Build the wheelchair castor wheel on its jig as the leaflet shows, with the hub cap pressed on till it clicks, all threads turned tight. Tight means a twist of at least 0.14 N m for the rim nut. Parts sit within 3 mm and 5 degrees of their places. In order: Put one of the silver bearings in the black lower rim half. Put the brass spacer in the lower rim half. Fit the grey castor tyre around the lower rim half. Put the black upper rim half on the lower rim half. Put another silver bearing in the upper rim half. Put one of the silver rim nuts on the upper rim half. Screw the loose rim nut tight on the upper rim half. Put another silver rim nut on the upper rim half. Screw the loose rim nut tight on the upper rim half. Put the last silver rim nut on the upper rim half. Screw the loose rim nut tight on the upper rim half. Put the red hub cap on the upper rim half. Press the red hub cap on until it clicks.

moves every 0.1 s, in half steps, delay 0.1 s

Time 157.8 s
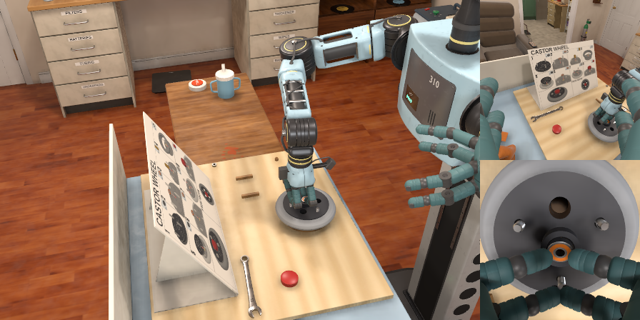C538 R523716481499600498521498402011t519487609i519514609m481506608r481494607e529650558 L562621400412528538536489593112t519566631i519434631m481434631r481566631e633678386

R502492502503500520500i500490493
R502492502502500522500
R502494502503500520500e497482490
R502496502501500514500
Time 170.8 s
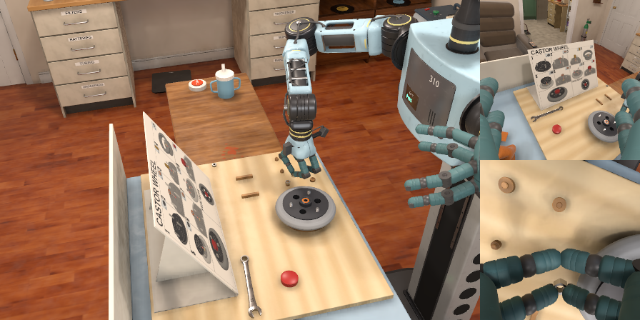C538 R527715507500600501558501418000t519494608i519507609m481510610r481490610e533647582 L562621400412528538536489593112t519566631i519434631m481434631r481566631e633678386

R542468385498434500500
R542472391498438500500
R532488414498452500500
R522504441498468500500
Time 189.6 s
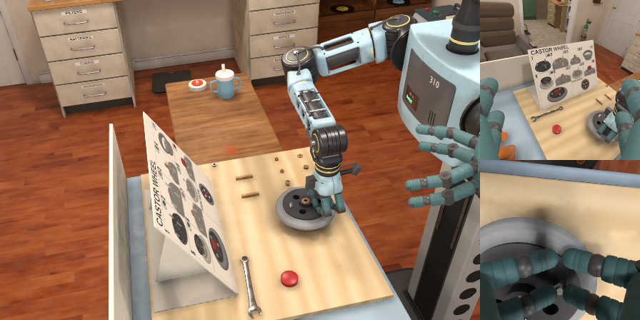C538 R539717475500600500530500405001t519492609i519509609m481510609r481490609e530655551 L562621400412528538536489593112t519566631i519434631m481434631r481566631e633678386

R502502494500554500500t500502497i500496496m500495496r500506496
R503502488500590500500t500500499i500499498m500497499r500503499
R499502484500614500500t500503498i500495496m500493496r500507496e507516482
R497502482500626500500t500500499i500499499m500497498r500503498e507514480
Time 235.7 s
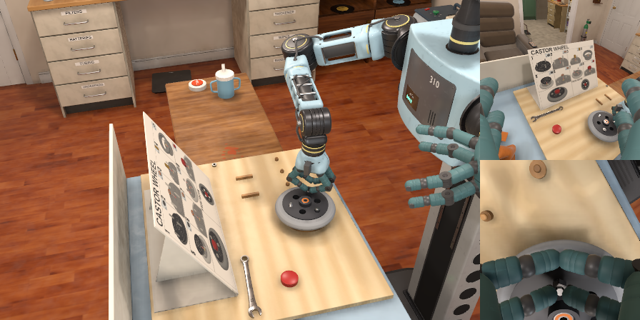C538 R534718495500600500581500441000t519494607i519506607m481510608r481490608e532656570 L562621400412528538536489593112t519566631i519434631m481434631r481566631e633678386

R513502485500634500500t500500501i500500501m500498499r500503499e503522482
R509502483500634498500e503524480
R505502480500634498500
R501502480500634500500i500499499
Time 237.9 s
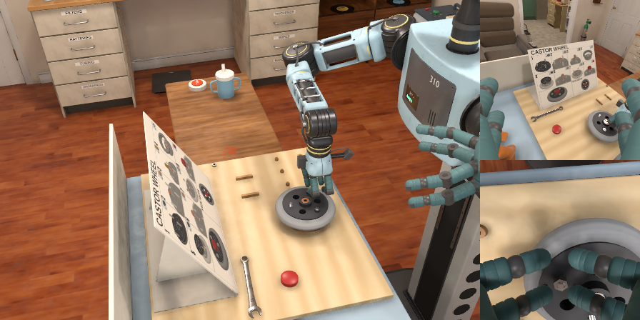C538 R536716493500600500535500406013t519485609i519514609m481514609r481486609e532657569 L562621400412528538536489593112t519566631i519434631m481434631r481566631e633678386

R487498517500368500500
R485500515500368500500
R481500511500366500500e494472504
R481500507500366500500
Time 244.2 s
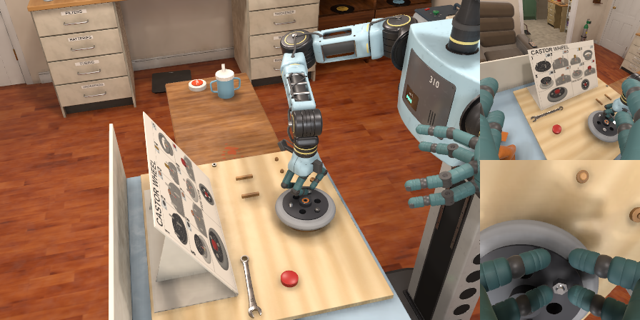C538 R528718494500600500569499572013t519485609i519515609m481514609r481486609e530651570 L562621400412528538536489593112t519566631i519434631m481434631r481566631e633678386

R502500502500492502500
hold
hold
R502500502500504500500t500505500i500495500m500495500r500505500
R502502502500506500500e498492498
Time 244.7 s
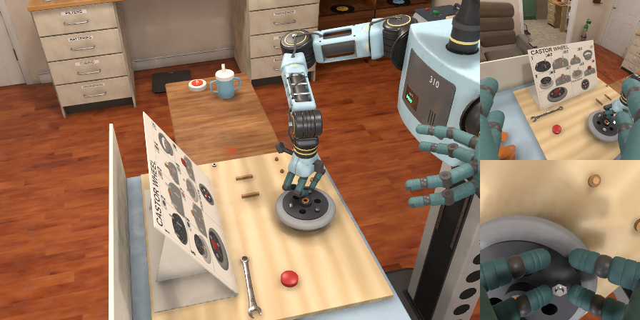C538 R528718494499600500564500577013t519485609i519515609m481514609r481486609e530651570 L562621400412528538536489593112t519566631i519434631m481434631r481566631e633678386

R502502504500508500500t500505500i500495500m500495500r500505500e500496502
R502500504500508500500t500505500i500495500m500500501r500499500e500498500
R504500504500512500500t500505500i500495500m500501500r500499500e500500500
R504502504500520500500t500504500i500495500
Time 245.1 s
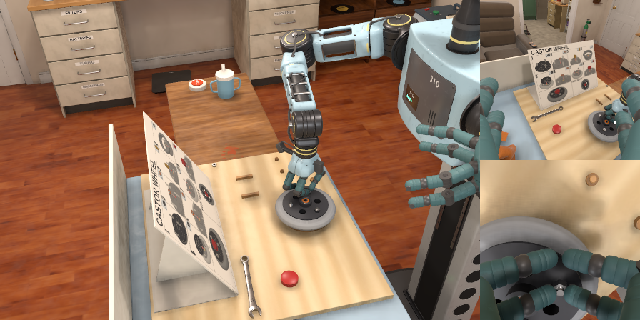C538 R528718494500600500567500574001t519491609i519509609m481511610r481489610e530650570 L562621400412528538536489593112t519566631i519434631m481434631r481566631e633678386

R508500507500552500500t500501499i500498498m500496498r500505498
R513500511500588500500t500500498i500499498m500496498r500504498
R519500511500616500500
R521502510500626500500t500500499
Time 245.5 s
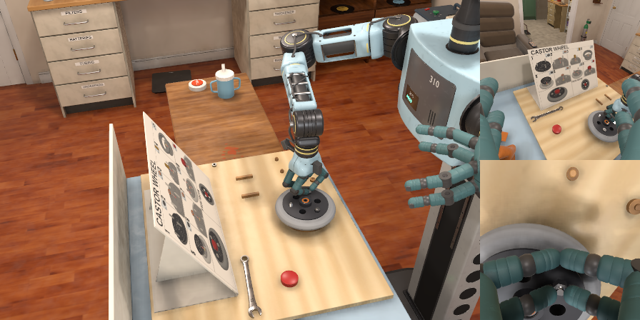C538 R529718495500600500584500554000t519493609i519507609m481510609r481490609e530651570 L562621400412528538536489593112t519566631i519434631m481434631r481566631e633678386

R522502506500628500500
R522502502500628500500
R522502498500630500500e504520496
R521502493500630500500e503518490
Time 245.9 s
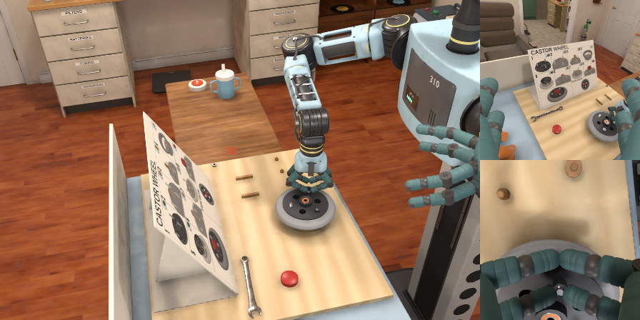C538 R532718495500600500598501481000t519493608i519507608m481510609r481489609e531655571 L562621400412528538536489593112t519566631i519434631m481434631r481566631e633678386

R519502489500630498500
R515502487500628498500
R511502485500628498500
R509502483500628500500
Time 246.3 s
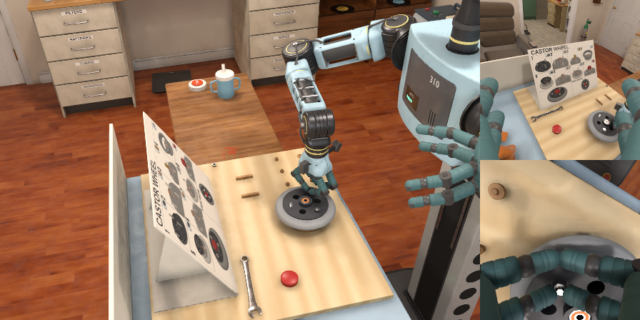C538 R535718494500600500557500418000t519493608i519507608m481510609r481489609e532658570 L562621400412528538536489593112t519566631i519434631m481434631r481566631e633678386

R505502482500630500500
R501502482500630500500
R497502482498630500500e507524482
R495502486498622500500e507520484
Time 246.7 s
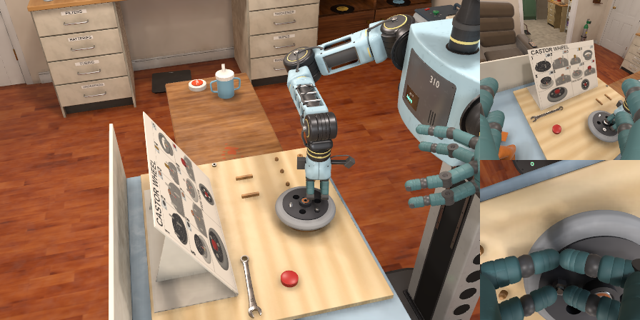C538 R536718490500600501483501401000t519493608i519507608m481510609r481490609e533663566 L562621400412528538536489593112t519566631i519434631m481434631r481566631e633678386

R497502490498586500500
R498502496
R500502500500516500500
hold
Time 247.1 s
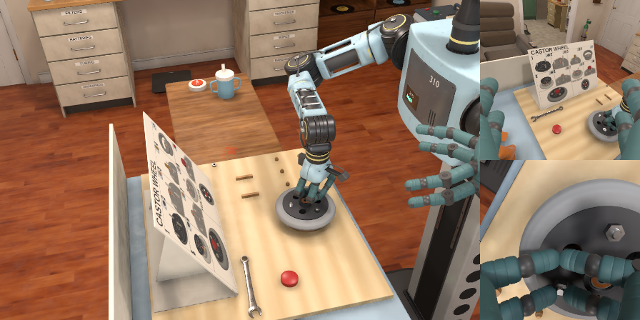C538 R535718488500600500433500426000t519493608i519507608m481510609r481490609e534666564 L562621400412528538536489593112t519566631i519434631m481434631r481566631e633678386

hold
hold
R502500502t500499500i500500499m500498499r500502499
R502496502t500497500i500503500m500501500r500499500
R502488502t500494500i500507500m500503500r500497500
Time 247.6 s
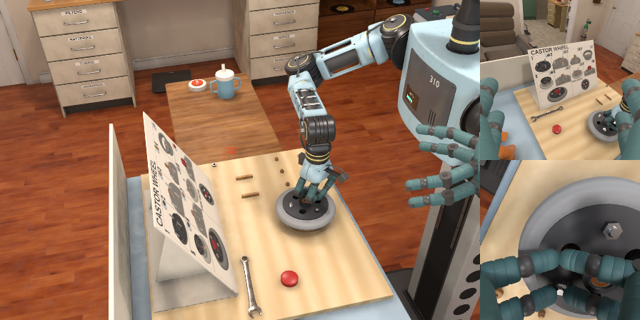C538 R535718488500600501432500427000t519492608i519507608m481510609r481490609e534666564 L562621400412528538536489593112t519566631i519434631m481434631r481566631e633678386

R500482504t500494501i500507501m500504501r500496501
R489484515
R476488526m500502500r500498500
R465494536t500499500m500501500
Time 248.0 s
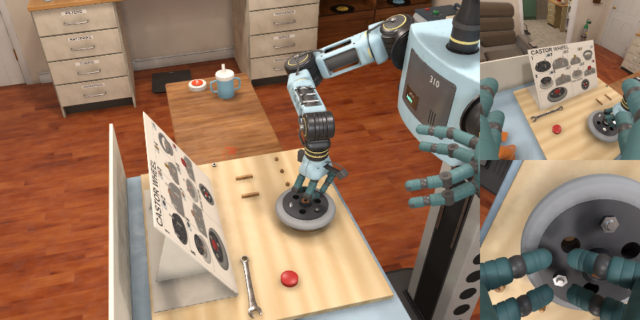C538 R534716489500600500432500426011t519486609i519514609m481514609r481486609e534665565 L562621400412528538536489593112t519566631i519434631m481434631r481566631e633678386

R463498536
R474504526
R487510515
R498514506
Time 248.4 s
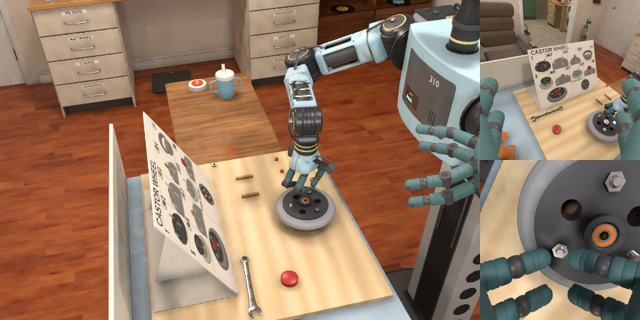C538 R528716494500600500432500426013t519485609i519514609m481514609r481485609e534664570 L562621400412528538536489593112t519566631i519434631m481434631r481566631e633678386

R500516502
hold
R502506502
hold
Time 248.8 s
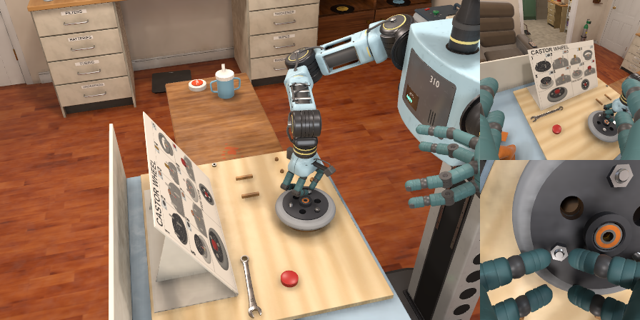C538 R528718494500600500432500426013t519485609i519514609m481514609r481485609e535664570 L562621400412528538536489593112t519566631i519434631m481434631r481566631e633678386

hold
hold
R508500507500544500500
R515500511500588500500
R519498513500620500500
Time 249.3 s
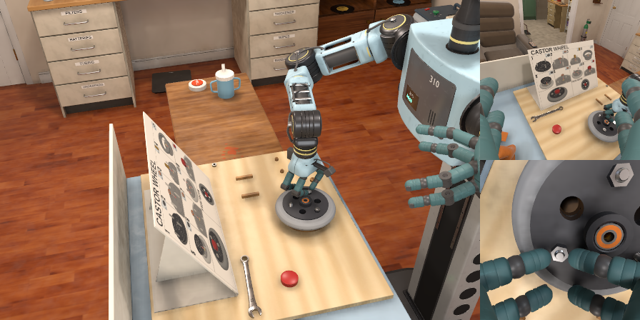C538 R528718494500600500428501431013t519485609i519514609m481514609r481485609e535665570 L562621400412528538536489593112t519566631i519434631m481434631r481566631e633678386

R519498511500624500500e513522509
R516498507500590500500
hold
R504500502
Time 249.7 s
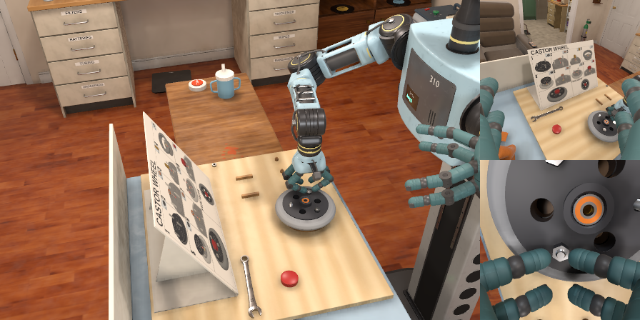C538 R531718496501600500400501490013t519485609i519514609m481514609r481485609e537669572 L562621400412528538536489593112t519566631i519434631m481434631r481566631e633678386

hold
hold
Rt500505500i500495500m500495500r500505500
hold
Rt500505500i500495500m500495500r500505500
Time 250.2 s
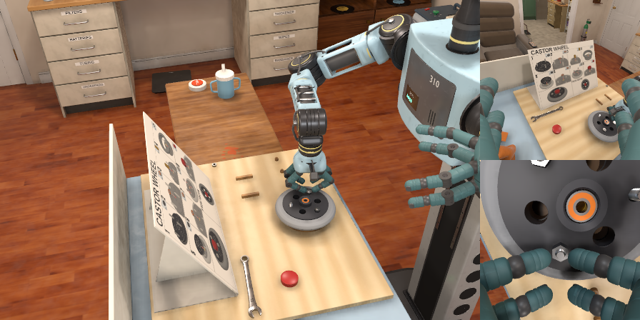C538 R531718496501600500400501497011t519486609i519513609m481514609r481486609e537669572 L562621400412528538536489593112t519566631i519434631m481434631r481566631e633678386

Rt500500499i500501500m500495500r500505500
Rt500499500m500495500r500505500
Rt500499500m500495500r500505500
R502500502500504500500t500503498i500495497m500497497r500503497
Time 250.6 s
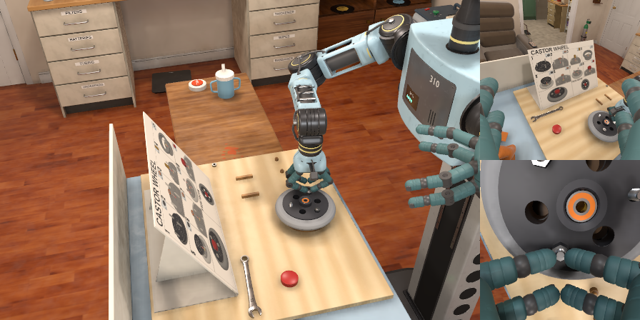C538 R531718496501600500400501497007t519489609i519512609m481507609r481493609e537669572 L562621400412528538536489593112t519566631i519434631m481434631r481566631e633678386

R506500502500526500500t500504498
R510500501500550500500i500495498
R512500501500568500500i500496498m500497497
R514500499500576500500t500503499i500495498r500503498
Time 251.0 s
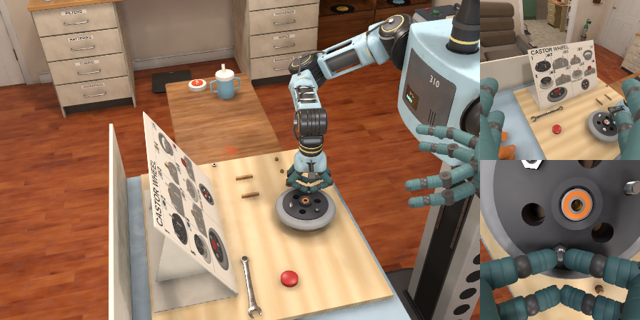C538 R532718496501600500401501510003t519491608i519510608m481506608r481494608e538670572 L562621400412528538536489593112t519566631i519434631m481434631r481566631e633678386

R514500497500584502500t500503498i500494497m500496497r500504498
R514502495500594500500t500504497i500494496r500504497
R515502493500600500500e513524487
R513502491500598500500t500505497i500492495m500494496r500505496
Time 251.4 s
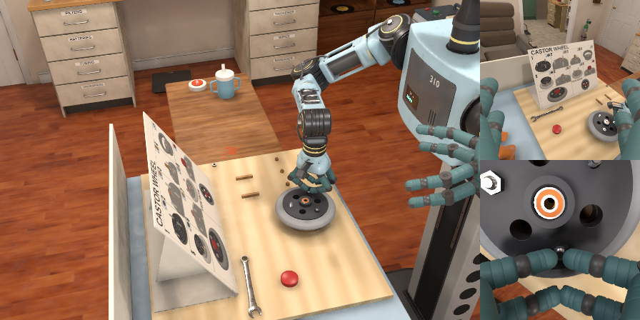C538 R534718495500600500417500556003t519490608i519510608m481506608r481494607e540674571 L562621400412528538536489593112t519566631i519434631m481434631r481566631e633678386

R508500495500568500500
R504500498500536500500t500506496i500491494m500494495r500506495
hold
Ri500490493m500493495r500507495
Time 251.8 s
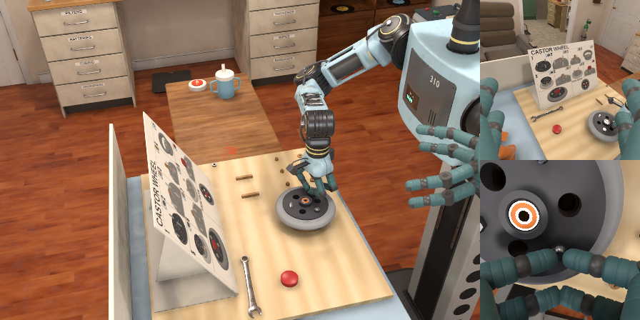C538 R536718494500600500449500586003t519490608i519510608m481506607r481494607e542677569 L562621400412528538536489593112t519566631i519434631m481434631r481566631e633678386

hold
Rt500507495i500489492m500492494r500508494
R502500500500516500500
R504500496500546500500t500508494i500488491m500491493r500509493
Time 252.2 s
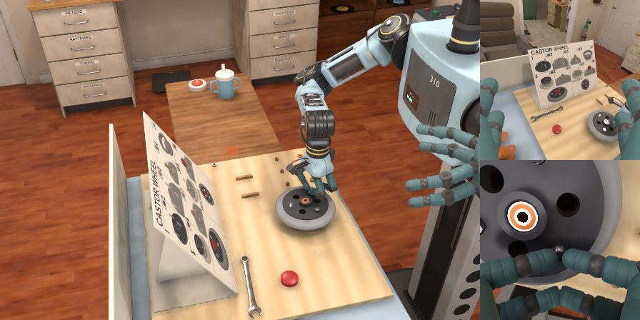C538 R536718493500600500451500587003t519490608i519510608m481505607r481494607e542677569 L562621400412528538536489593112t519566631i519434631m481434631r481566631e633678386

R504500494500556500500
R504500496500542500500t500509493i500487490m500490492r500510492
hold
Rt500510493i500486489m500489491r500511492
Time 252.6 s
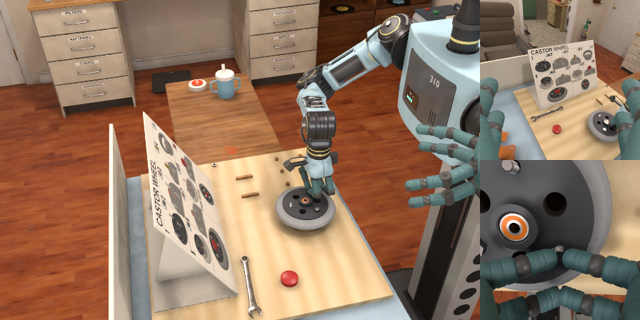C538 R536718492500600500475500597003t519490608i519510609m481505607r481495607e543680567 L562621400412528538536489593112t519566631i519434631m481434631r481566631e633678386

hold
Rt500510492i500485487m500488490r500512490
Rt500508494i500488491m500490493r500509493
Rt500503498i500496497m500497498r500503498
Rt500499500i500501500m500501500r500499500
Rt500497500i500504500m500503500r500497500
Rt500494500i500506500m500505499r500495499
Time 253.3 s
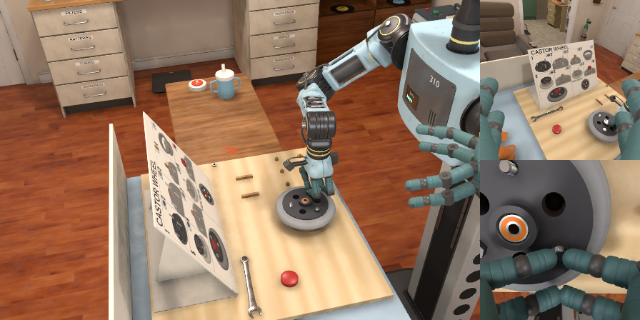C538 R536718492500600500476500597005t519490608i519511608m481507608r481493608e543680567 L562621400412528538536489593112t519566631i519434631m481434631r481566631e633678386

Ri500504500
Rt500498500m500505500r500495500
Rm500504501r500496501
Rm500504502r500496502
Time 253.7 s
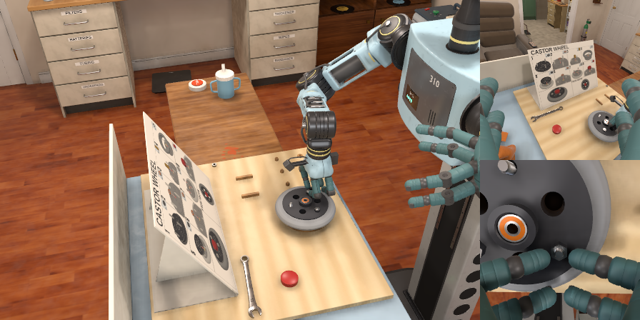C538 R536718492500600500476500597013t519485609i519515609m481512607r481488607e543680567 L562621400412528538536489593112t519566631i519434631m481434631r481566631e633678386

hold
R502500502t500500501
Ri500501501
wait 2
R497492508498460500500i500499500
R495486514498422500500i500499500
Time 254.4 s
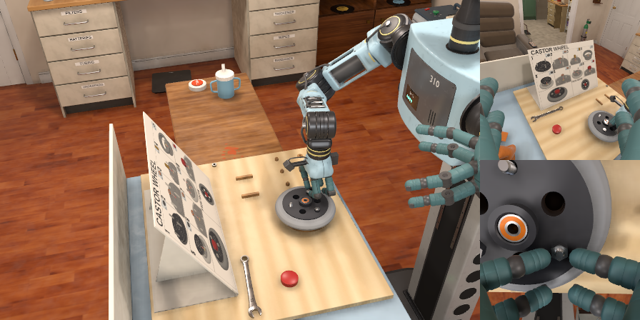C538 R536718492500600500475500597014t519485609i519515609m481515609r481485609e543679567 L562621400412528538536489593112t519566631i519434631m481434631r481566631e633678386

R493488518500394500500e477464520
R491492515500386500500e477462518
R487498515500384500500e479464517
R485498511500384500500e483468515
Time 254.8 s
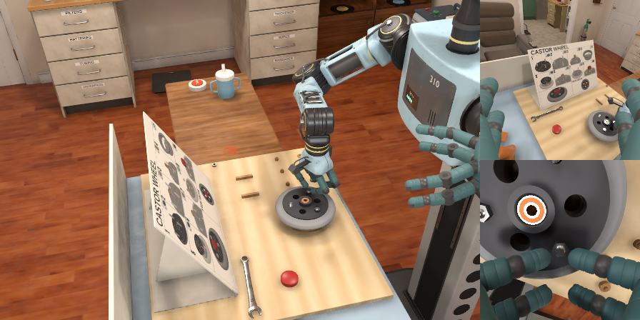C538 R535717495500600500424500565013t519485609i519514609m481515609r481485609e539673570 L562621400412528538536489593112t519566631i519434631m481434631r481566631e633678386

R483500509500384500500e485470511
R484498505500384500500e485470507
R482502503500384500500
R482504501500384500500
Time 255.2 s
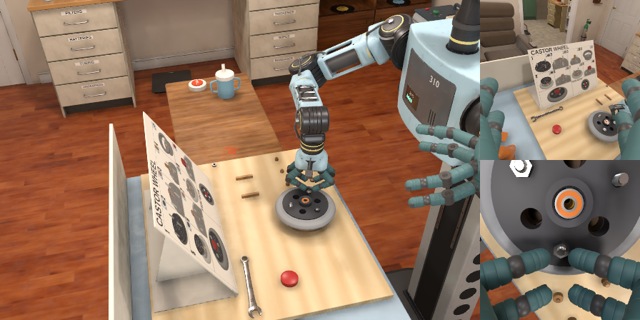C538 R532716496500600500400500501013t519485609i519514609m481515609r481485609e537668572 L562621400412528538536489593112t519566631i519434631m481434631r481566631e633678386

R484508497500384500500
R486508495500390500500
R490506495498422500500
R496504500498458500500
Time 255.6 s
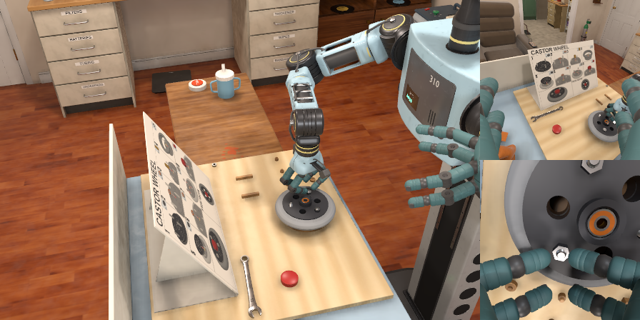C538 R529718495500600500417500444013t519485609i519514609m481515609r481485609e535666571 L562621400412528538536489593112t519566631i519434631m481434631r481566631e633678386

hold
hold
R502498502500500500500
hold
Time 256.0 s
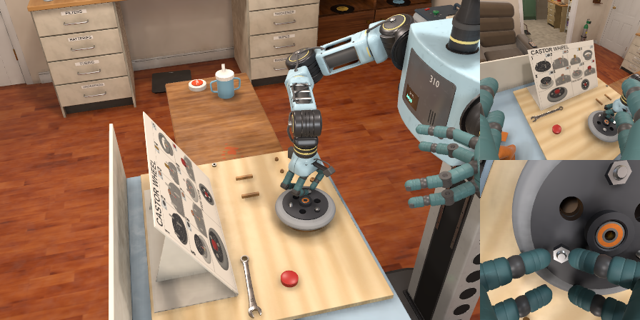C538 R528718495500600500429500430013t519485609i519514609m481515609r481485609e535665571 L562621400412528538536489593112t519566631i519434631m481434631r481566631e633678386

R500498502500500500500
R500500502500496500500
R500500502500494500500
R500500502
hold
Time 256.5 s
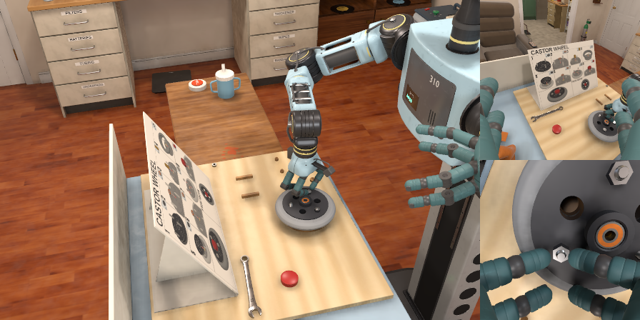C538 R528718495501600500430500429013t519485609i519514609m481515609r481485609e535665571 L562621400412528538536489593112t519566631i519434631m481434631r481566631e633678386

hold
Rt500505500i500495500m500495500r500505500
hold
Rt500505500i500495500m500495500r500505500
Rt500501500i500501500m500495500r500505501
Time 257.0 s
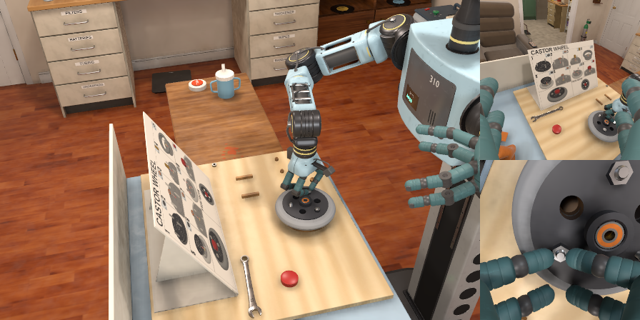C538 R528718495501600500430500428007t519489610i519512609m481512609r481488609e535665571 L562621400412528538536489593112t519566631i519434631m481434631r481566631e633678386

Rm500495500r500505500
Rm500495500r500505500
R502500504500506500500t500503498i500494497m500497497r500503497
R506500506500532500500t500504498
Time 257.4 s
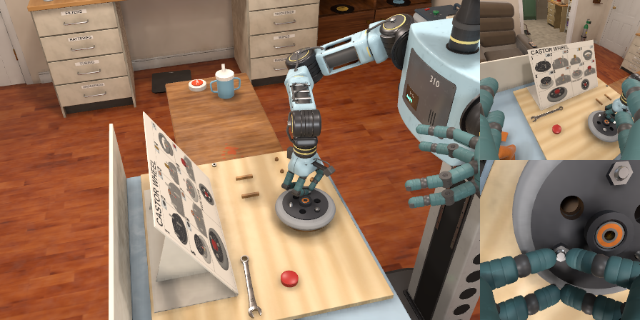C538 R528718495501600500430500428006t519490610i519512609m481507609r481493609e535665571 L562621400412528538536489593112t519566631i519434631m481434631r481566631e633678386

R509500509500564500500
R513500509500586500500i500495498m500497498r500503498e508514507
R515500509500590500500t500504498i500494497m500497498r500503498e508514505
R512500507500564500500t500504497i500494496m500496497r500504497
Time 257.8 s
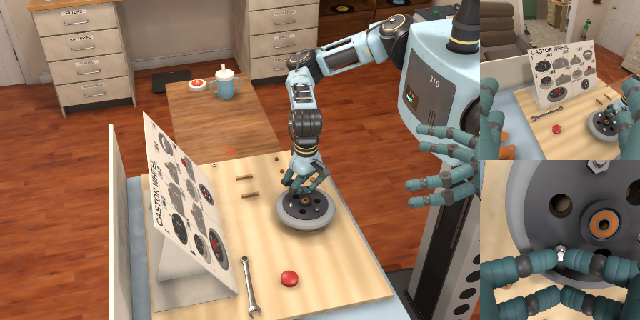C538 R529718496501600500412501452003t519491609i519510609m481506608r481494608e536667572 L562621400412528538536489593112t519566631i519434631m481434631r481566631e633678386

R506502504500534500500t500505497i500493496
Ri500492495m500495497r500505497
hold
Rt500506496i500491494m500494496r500506496
